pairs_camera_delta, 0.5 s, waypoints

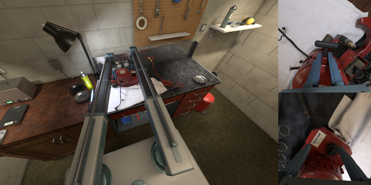R -61 -269 1120, 0 62 78, 56 65 -52, 80. L -260 -165 1035, -1 66 76, -75 -50 42, 18. Camera 851, 0 -64 -77

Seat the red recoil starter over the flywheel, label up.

R: position x=+0 y=-2 z=+0 rotation rx=-0.1 ry=+0.0 rz=+0.0 | L: position x=+0 y=-7 z=+3 rotation rx=+1.1 ry=-0.6 rz=-0.3 grip=-17
